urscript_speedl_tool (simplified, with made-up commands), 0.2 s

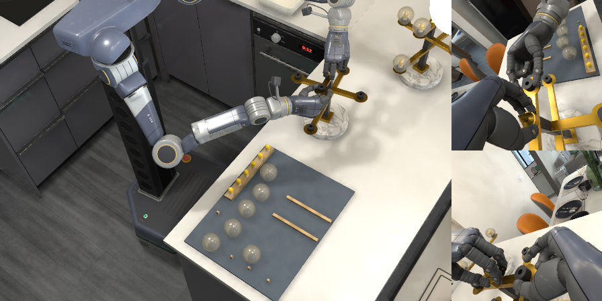R 203 1360 1227, 54 25 81, 83 0 -56, 17, tips 15 24 125, 15 69 125, 6 44 75, -10 41 66, -22 40 59. L 232 1353 1297, 0 100 0, 16 0 99, 16, tips 16 -31 124, 24 -61 124, 6 -63 125, -10 -43 56, -22 -42 51. Base. Camera 1614, -6 80 59, 100 8 0

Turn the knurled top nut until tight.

right: speedl(in_tool([0.000, 0.000, 0.000, 0.00, 0.00, 0.00]), a=5)
right: rq_move(223)
right: set_thumb([0.000, 0.000, 0.000])
right: set_index([0.000, 0.000, 0.000])
right: set_middle([0.000, 0.000, 0.000])
right: set_ring([0.000, 0.000, 0.000])
right: set_little([0.000, 0.000, 0.000])
left: speedl(in_tool([0.002, 0.000, -0.005, 0.00, 0.00, -0.69]), a=5)
left: rq_move(247)
left: set_thumb([0.021, 0.125, 0.045])
left: set_index([0.014, -0.058, 0.020])
left: set_middle([-0.007, -0.068, 0.026])
left: set_ring([0.000, 0.000, 0.000])
left: set_little([0.000, 0.000, 0.000])
set_base([0.000, 0.000, 0.00])
